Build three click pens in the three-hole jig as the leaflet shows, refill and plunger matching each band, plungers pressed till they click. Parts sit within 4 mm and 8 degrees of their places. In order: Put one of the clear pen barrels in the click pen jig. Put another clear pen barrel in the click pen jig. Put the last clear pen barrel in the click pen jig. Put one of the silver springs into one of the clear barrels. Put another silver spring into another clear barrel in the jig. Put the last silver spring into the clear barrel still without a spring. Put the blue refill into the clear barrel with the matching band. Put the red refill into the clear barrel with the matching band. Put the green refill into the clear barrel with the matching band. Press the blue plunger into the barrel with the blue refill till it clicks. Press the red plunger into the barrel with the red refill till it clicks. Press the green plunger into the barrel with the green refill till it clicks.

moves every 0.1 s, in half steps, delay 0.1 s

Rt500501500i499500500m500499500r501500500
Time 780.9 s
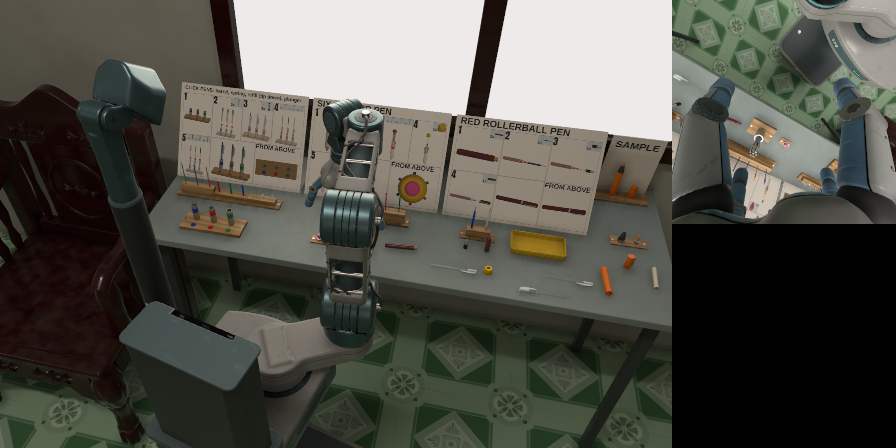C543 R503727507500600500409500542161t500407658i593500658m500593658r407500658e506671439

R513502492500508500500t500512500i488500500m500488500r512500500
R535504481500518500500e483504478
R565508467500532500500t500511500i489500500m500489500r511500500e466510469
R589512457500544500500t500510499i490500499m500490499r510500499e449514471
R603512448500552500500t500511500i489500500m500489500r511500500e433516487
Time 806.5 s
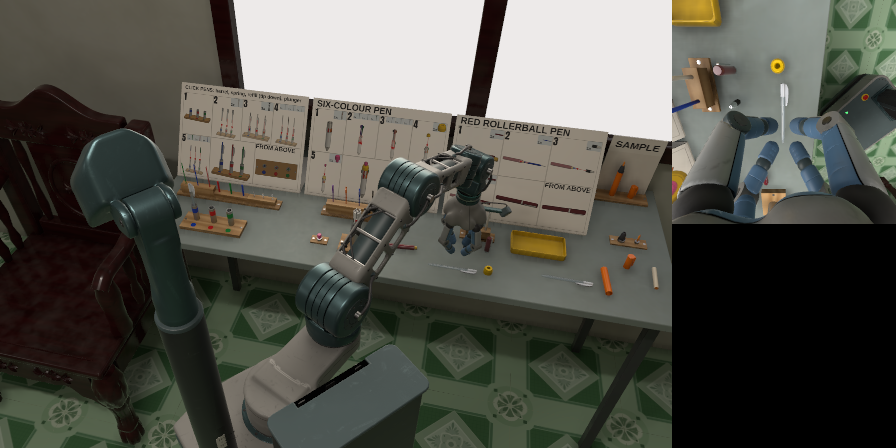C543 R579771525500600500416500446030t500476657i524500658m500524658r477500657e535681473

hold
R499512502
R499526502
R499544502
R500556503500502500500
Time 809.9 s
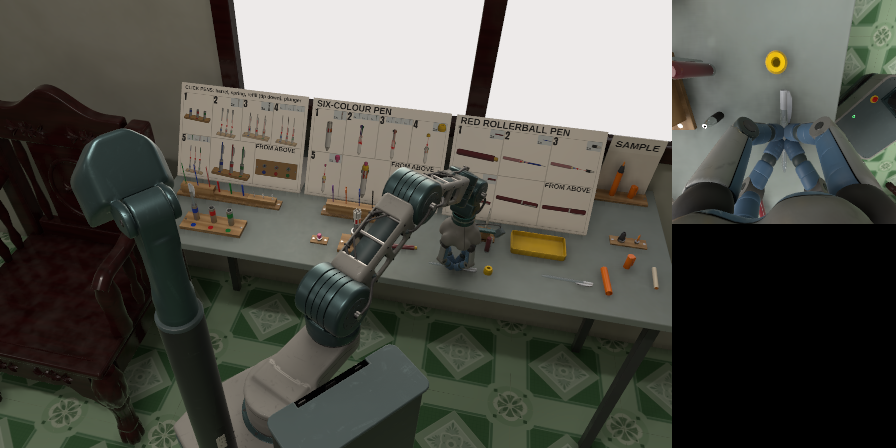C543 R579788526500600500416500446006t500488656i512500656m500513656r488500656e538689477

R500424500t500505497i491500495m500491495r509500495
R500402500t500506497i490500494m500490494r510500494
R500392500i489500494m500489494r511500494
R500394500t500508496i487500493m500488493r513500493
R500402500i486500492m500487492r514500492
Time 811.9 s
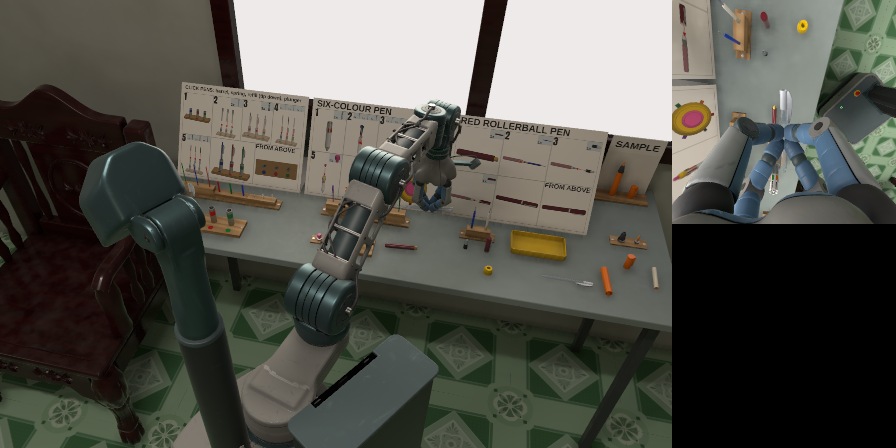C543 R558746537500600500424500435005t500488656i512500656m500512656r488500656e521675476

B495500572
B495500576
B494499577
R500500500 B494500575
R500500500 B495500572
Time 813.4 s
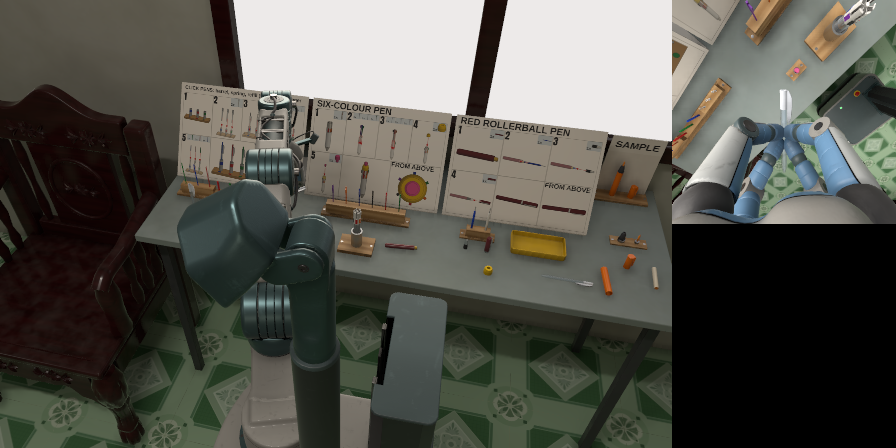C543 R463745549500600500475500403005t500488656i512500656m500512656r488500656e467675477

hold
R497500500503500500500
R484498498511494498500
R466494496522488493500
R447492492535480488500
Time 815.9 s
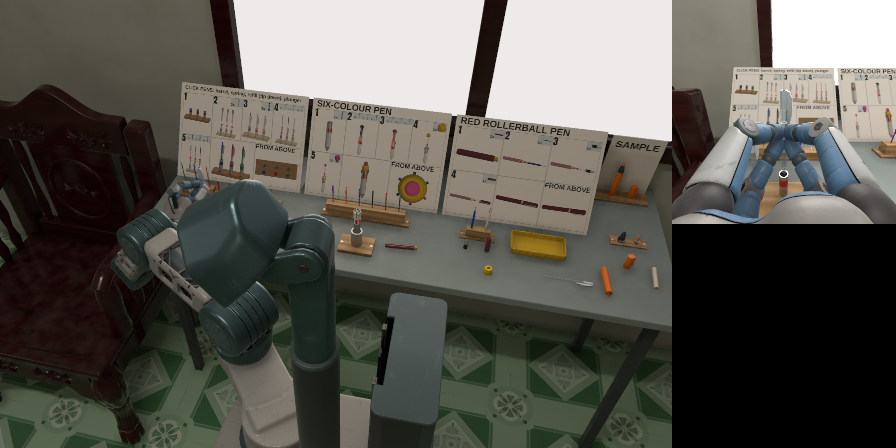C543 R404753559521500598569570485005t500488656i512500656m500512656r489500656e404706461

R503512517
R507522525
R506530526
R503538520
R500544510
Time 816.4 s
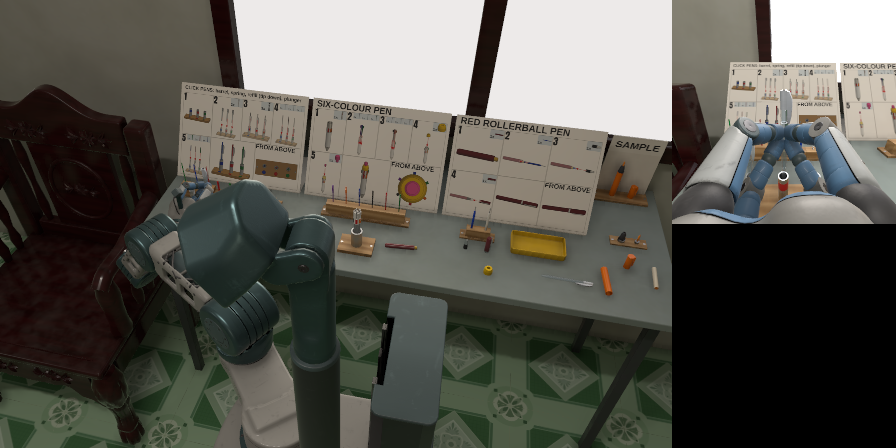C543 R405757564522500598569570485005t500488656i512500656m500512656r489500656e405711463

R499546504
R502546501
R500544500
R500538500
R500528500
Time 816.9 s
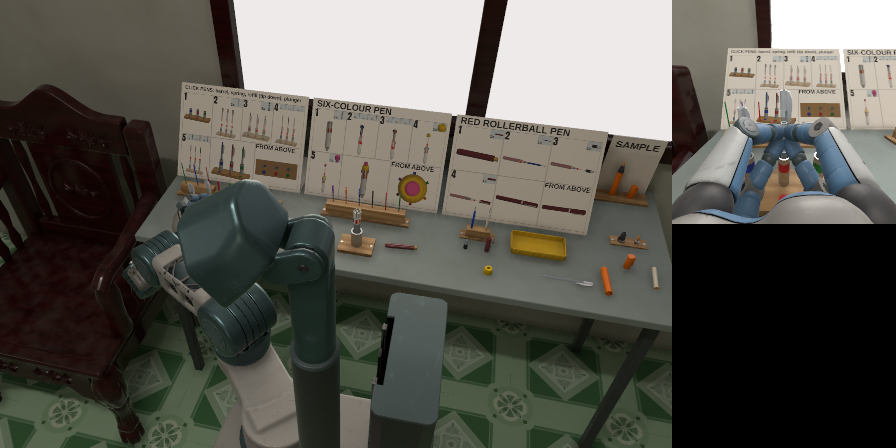C543 R405770566522500598569570485005t500488656i512500656m500512656r489500656e406724464

R500516500
R500506500
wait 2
R501500498t500511494i482500489r518500489
R500500497t500506496i488500493m500488493r512500493
R497500493t500497499i500500498m500500498r500500498
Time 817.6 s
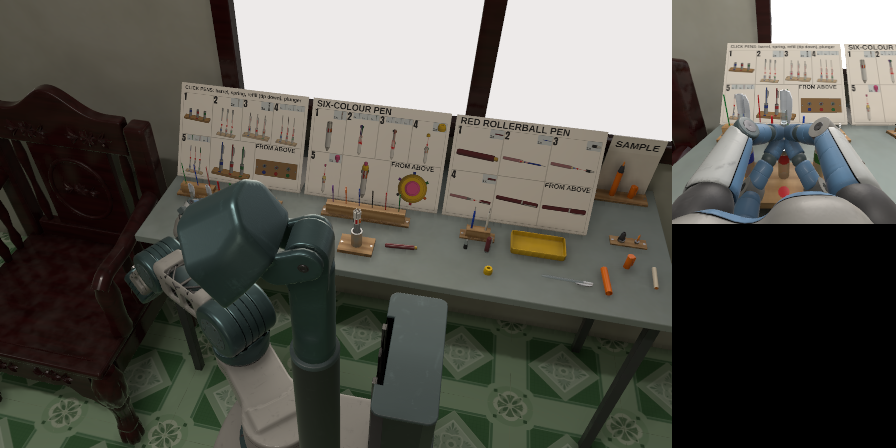C543 R405773566521500598569570485005t500488656i512500656m500512656r489500656e406728464

R498500489t500491501i509500501m500508501r491500501
R495500479t500490502i510500502m500510502r490500502
R491496471t500490502i511500502m500511502r489500502
R493482465499500502500
R499464463497502505500
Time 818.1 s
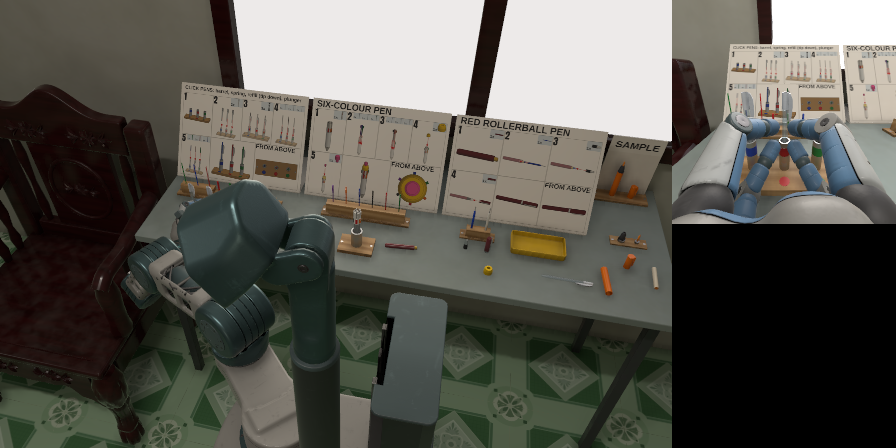C543 R404773561521500598569570485025t500477657i521500657m500521657r478500657e404726462

R509440460492502514500
R524422458487502522500
R547412462482504529500
R566414466477506535500e572332478
R587430471472510544500
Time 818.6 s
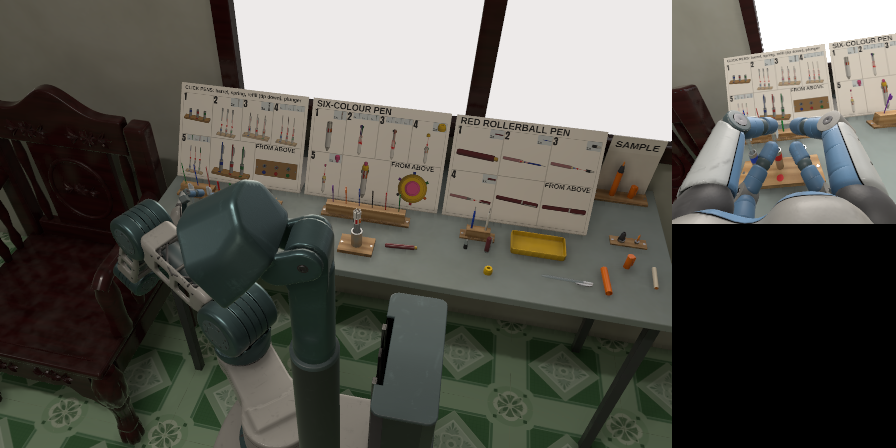C543 R410755550520515597555580476029t500476657i524500657m500524657r476500658e404697458

R609448477467514547500
R619466484467516547500t500501500
R624480487468518546500
R626490491467520543500
R625494493467522543500
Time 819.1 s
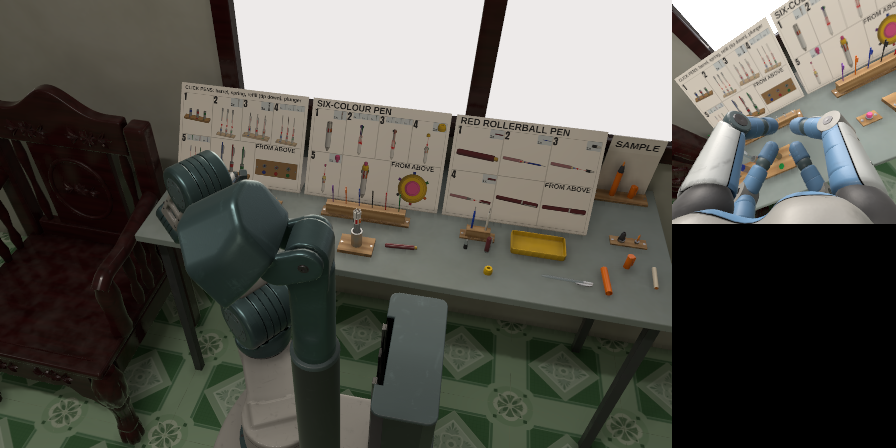C543 R440746544519549585514584448029t500476657i524500657m500524657r476500658e438662451

R625496493466524542500
R625494493467526540500
R627494494466528537500
R626494496466530535500
R627496497467532533500
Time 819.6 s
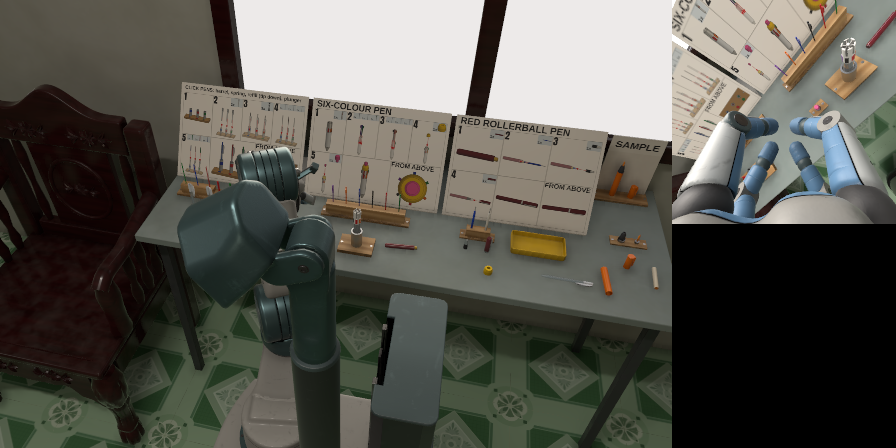C543 R473746542515578561471563428029t500477657i524500657m500524657r476500658e471653445

R628496495466532530500
R629496493466534527500
R628498495465536525500
R626498496465538522500
R624498494465538519500
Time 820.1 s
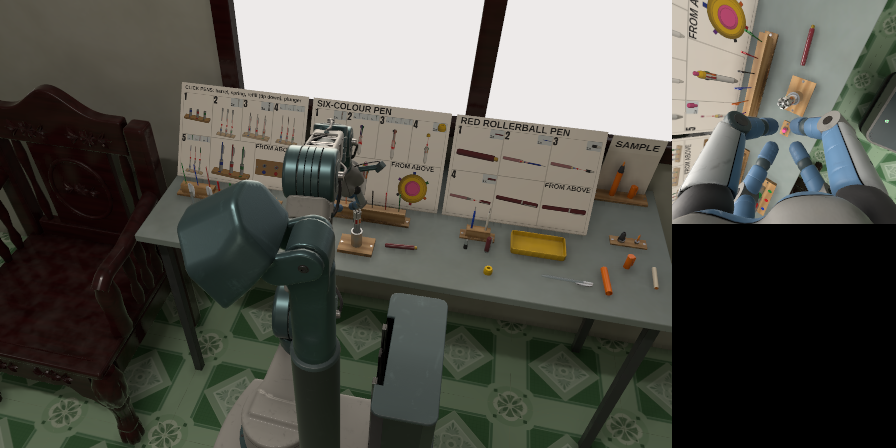C543 R504745540508594533438531428029t500477657i524500657m500524657r476500658e489656452

R619500494465536515500
R607502495468534511500
R576502497477524508500
R547500496485516504500
R521500498
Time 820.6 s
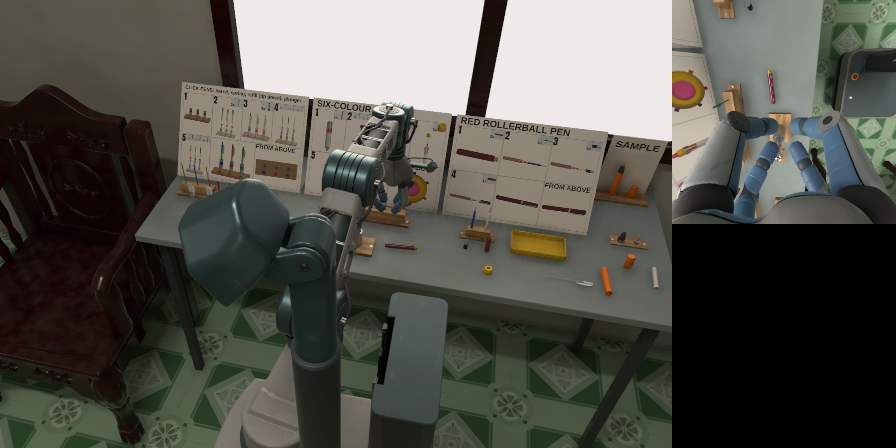C543 R534745537500600502415501447029t500477657i524500657m500524657r476500658e507671468

R504500501
hold
hold
hold
hold
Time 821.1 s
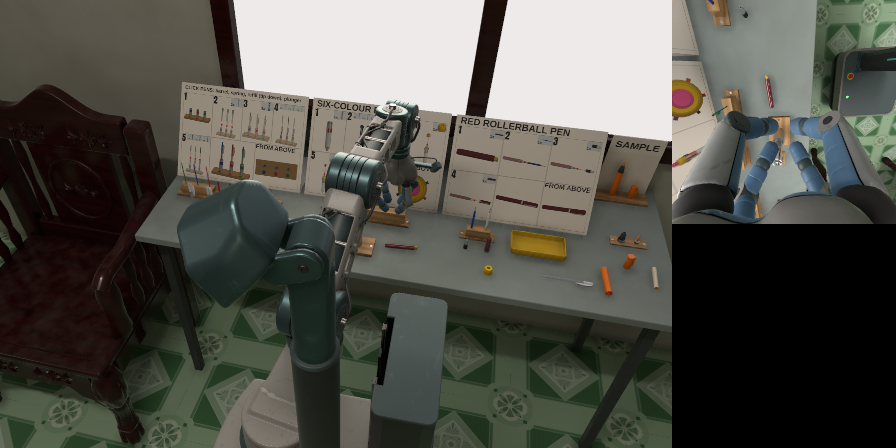C543 R535745537500600500414500448029t500477657i524500657m500524657r476500658e508674470

R500500500 B498500501
B492500501
B484500500
B476500500
B468500500
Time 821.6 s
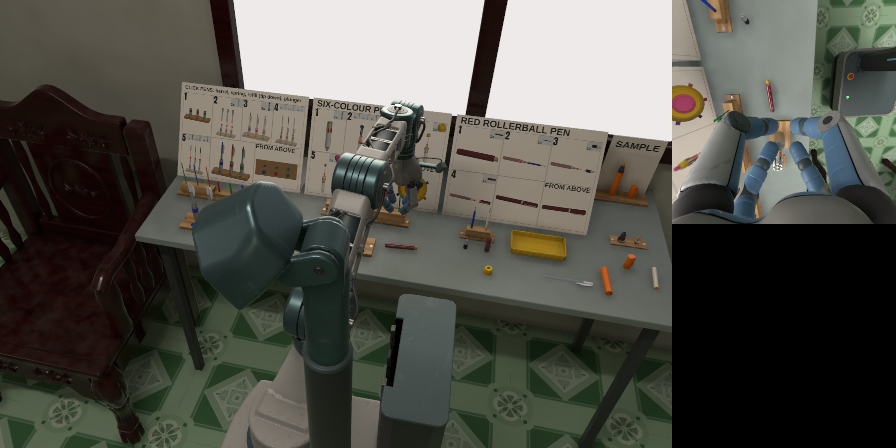C543 R540745536500600500414500448029t500477657i524500657m500524657r476500658e512674470

B461500500
B455500500
B448500501
B443500501
B439500501
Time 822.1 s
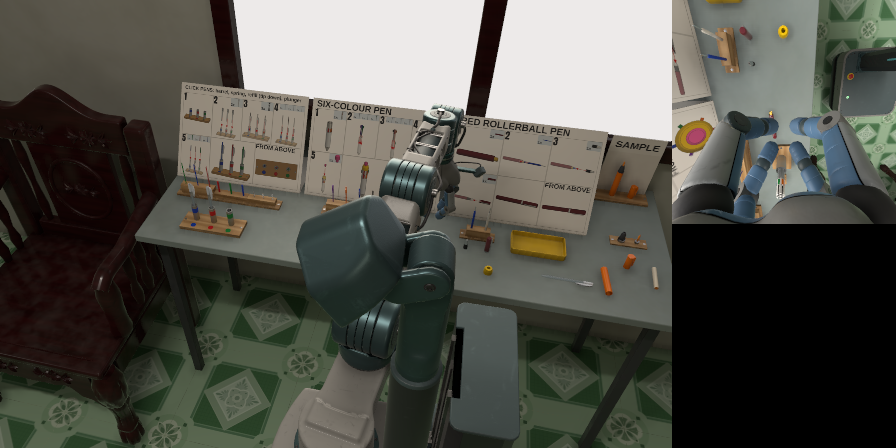C543 R564745532500600500414500448029t500477657i524500657m500524657r476500658e534674465

B435500500
B433500500
B432500500
B432500501
B432500501
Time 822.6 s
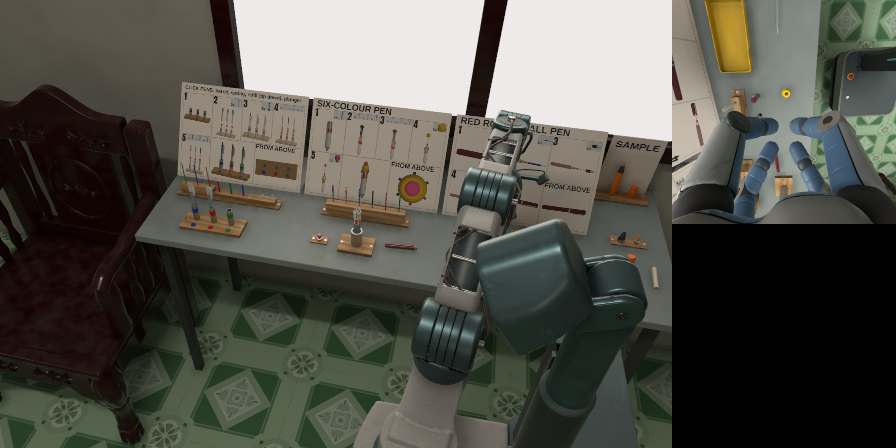C543 R600745525500600500414500448029t500477657i524500657m500524657r476500658e570674459

B434500501
B437500501
B441500500
B445500500
B451500500
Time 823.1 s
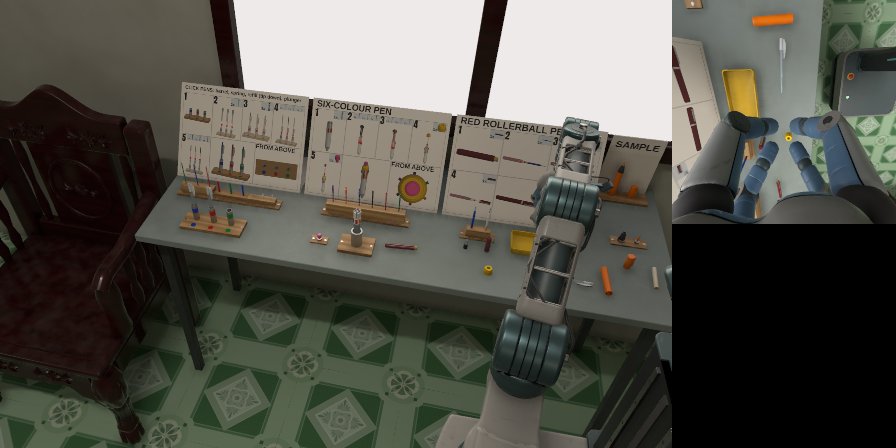C543 R635745519500600500415500448029t500477657i524500657m500524657r476500658e605674452

B457500501
B464500500
B471500500
B479500500
B488500500
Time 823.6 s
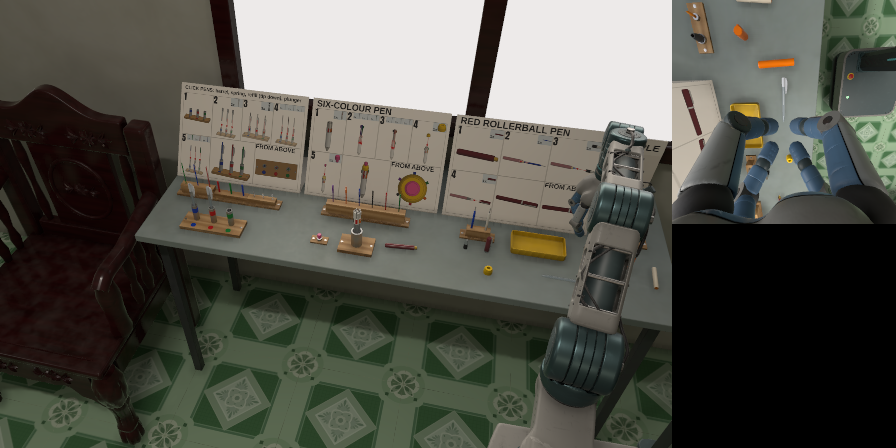C543 R655745515500600500415500448029t500477657i524500657m500524657r476500658e627674448

hold
hold
hold
hold
hold
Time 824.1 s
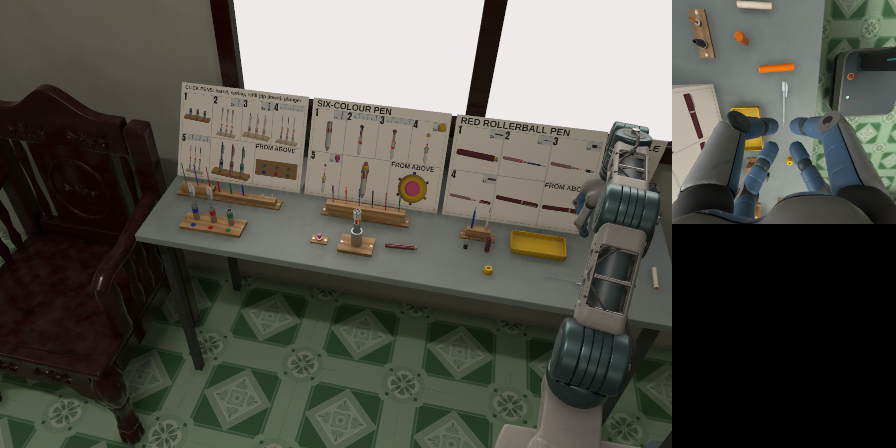C543 R656745515500600500415500448029t500477657i524500657m500524657r476500658e630674448

hold
R497518500
R494540501
R493562503
R493576503
R494580501
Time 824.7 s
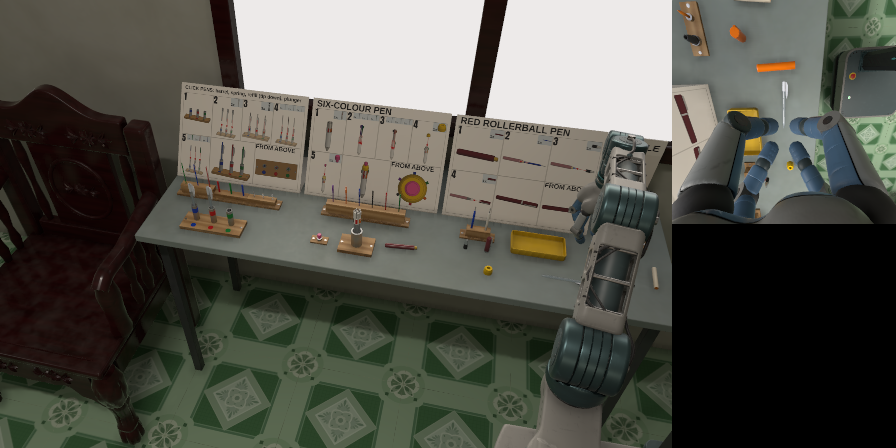C543 R656753515500600500415500448029t500477657i524500657m500524657r476500658e630676449

R496572499
R497552500
R500532500
R500514500
hold
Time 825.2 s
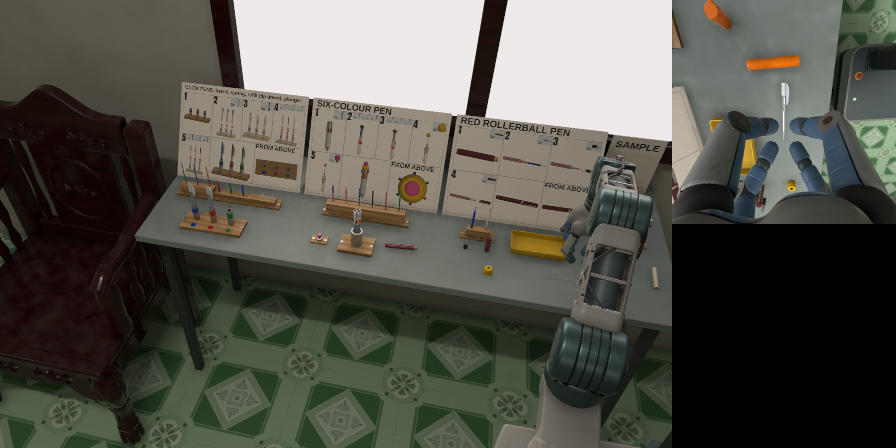C543 R655770516500600500415500448029t500477657i524500657m500524657r476500658e631680452

hold
hold
R500512500
R500528500
R500544500
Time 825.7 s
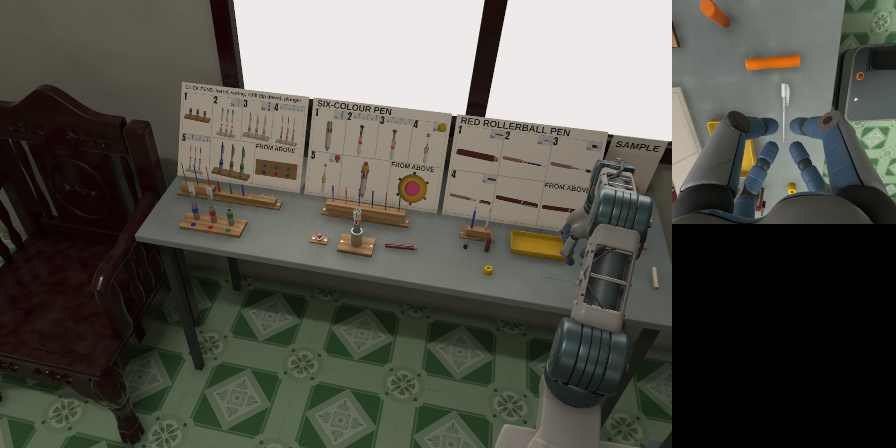C543 R655772515500600500415500448029t500477657i524500657m500524657r476500658e631680452

R500554500
R498558499
R498554499
R500544500
R500536500
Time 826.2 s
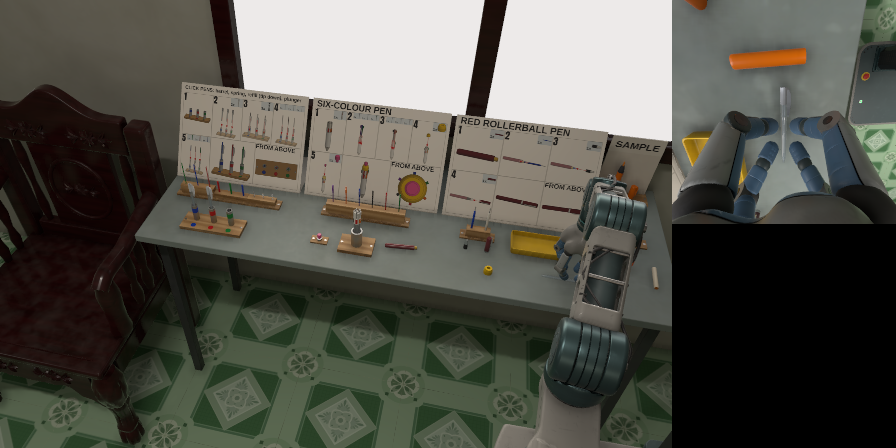C543 R655786515500600500415500448029t500477657i524500657m500524657r476500658e632687456

R500524500
R500514500
R500506500
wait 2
Rt500504500i496500500m500496500r504500500
hold
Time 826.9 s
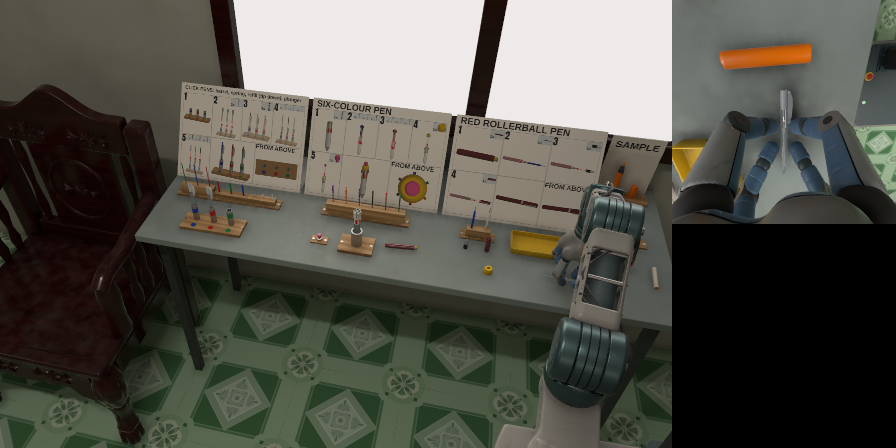C543 R655791516500600500415500448028t500477657i524500657m500524657r476500657e632690457

Rt500504500i496500500r505500500
Rt500504500i496500500m500496500r505500500
Rt500504500i496500500m500496500r505500500
Rt500504500i496500500m500496500r505500500
Rt500505500i496500500m500496500r505500500
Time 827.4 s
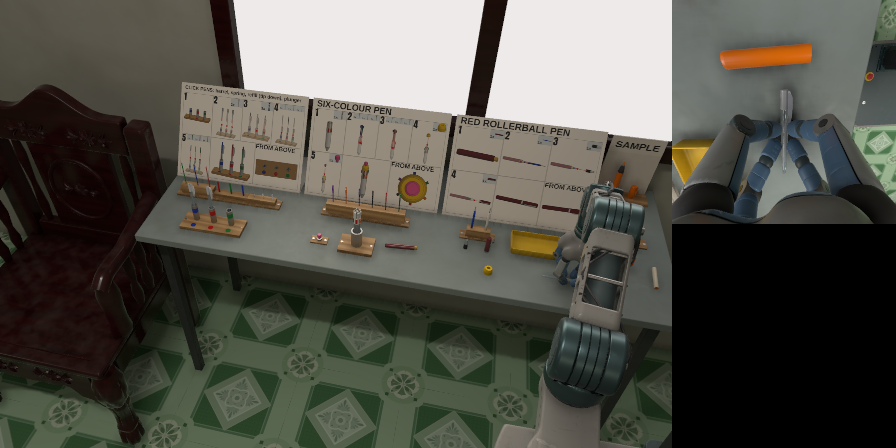C543 R655791516500600500415500448017t500483657i519500657m500519657r482500657e632690457

Rt500505500i496500500m500496500r505500500
Rt500501500i499500500m500499500r501500500
Rt500504497i492500496m500492496r507500496
hold
Ri493500496m500493496
hold
R500500500i495500497
R500496500m500496498
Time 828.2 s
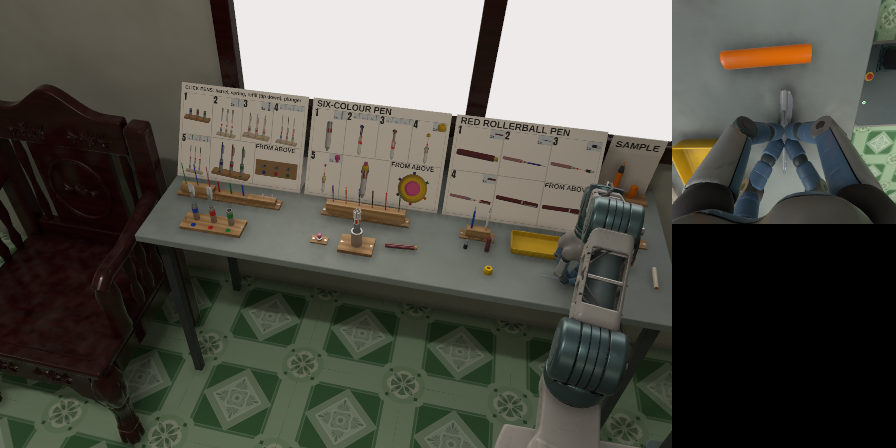C543 R655791516500600500415500448009t500487656i514500656m500514656r487500657e632690457

R501490498i496500498
R501482498i496500498m500496498
R500470500t500503499i495500498m500495498r506500497
R498458499i494500497m500494497r507500496
R498436499t500504498i493500496m500493496r508500496
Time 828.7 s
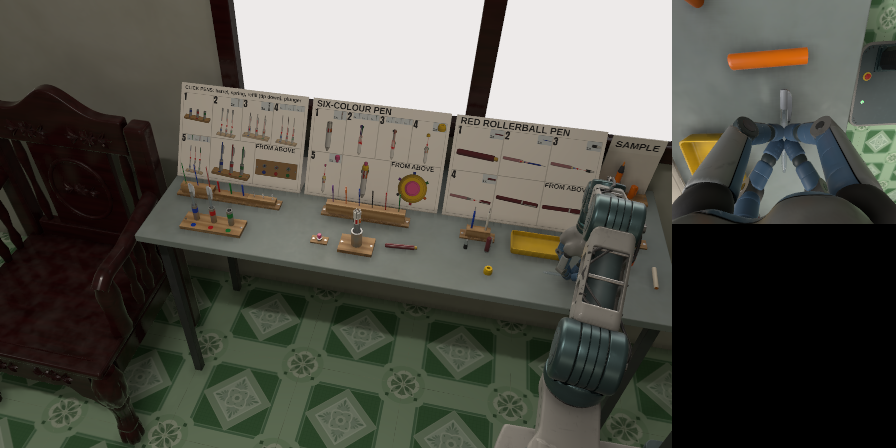C543 R655787516500600500415500448006t500488656i513500655m500513655r488500656e632687456

R500412500t500505497i492500495m500491495r509500495
R502396501t500506497i490500495m500490495r510500494
R500392500i489500494m500489494r512500493
R500396500t500507496i488500494m500488493r513500493
R500404500t500508496i487500493m500487493r514500492
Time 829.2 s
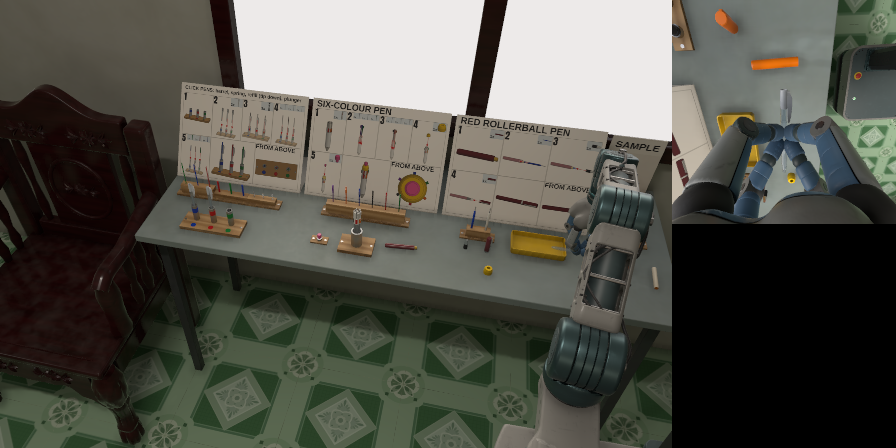C543 R655761516500600501415501448006t500488656i512500655m500513655r488500656e630678451

R500422500t500509495i486500492m500486492r515500491
R500448500i485500491m500485491r516500490
R500472500t500510494i484500490m500484490r517500490
Rt500511494i483500490m500482490r518500489
hold
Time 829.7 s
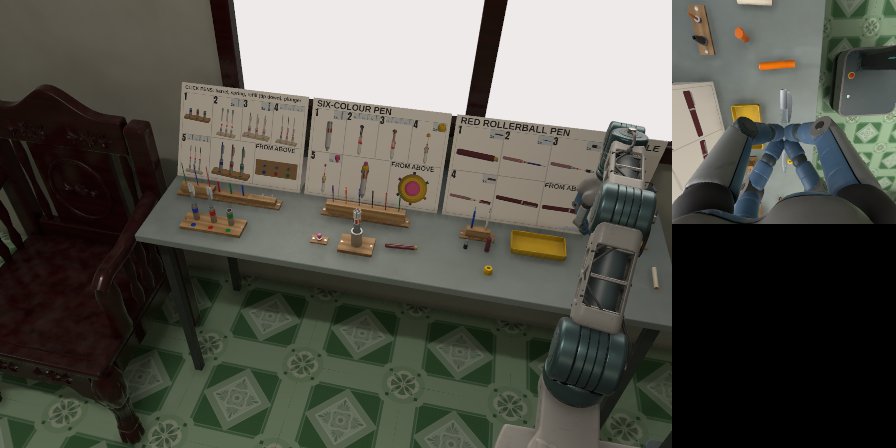C543 R655745516500600500415500448006t500488656i512500655m500513655r488500656e629674448

hold
B502500500
B508500501
B516500501
B525500502
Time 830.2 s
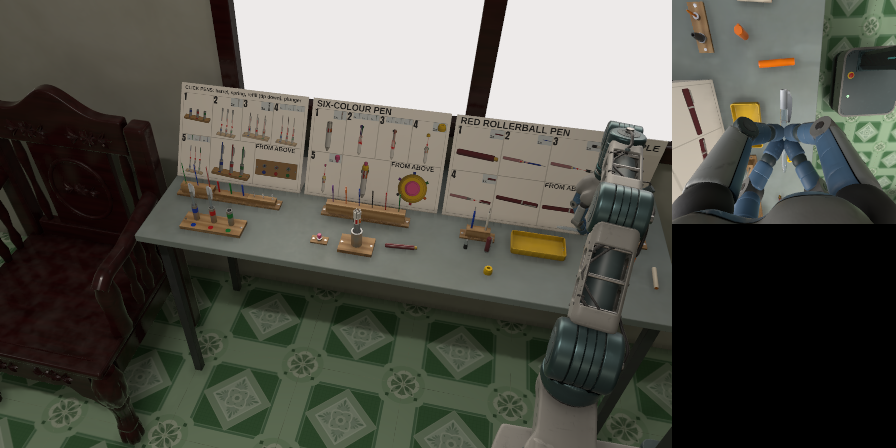C543 R653745516500600500415500448006t500488656i512500655m500512656r488500656e627674449

B533500502
B540500503
B547500504
B553500504
B558500504
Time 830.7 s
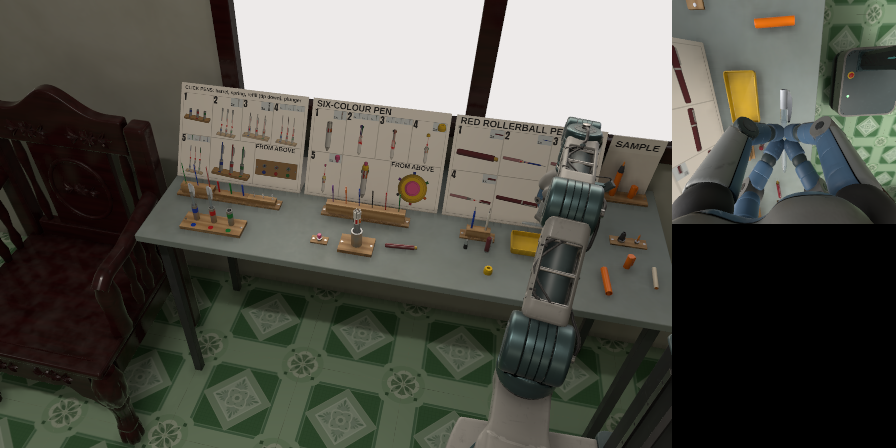C543 R629745520500600500415500447006t500488656i512500655m500512656r488500656e607674452

B562500505
B566500505
B568500505
B568500505
B568501505
